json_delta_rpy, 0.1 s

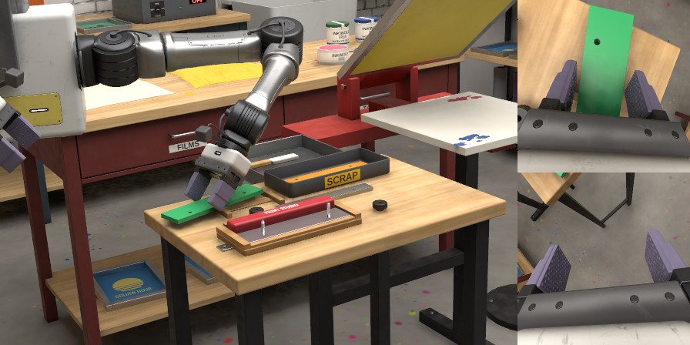R 492 57 198, 5 63 -77, 98 -19 -9, 94. L 385 378 34, 37 -58 -72, -84 -54 0, 61. Camera 1976 240 608, -94 15 -32, 17 98 -6

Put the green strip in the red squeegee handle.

{"left": {"grip": 0.44}}
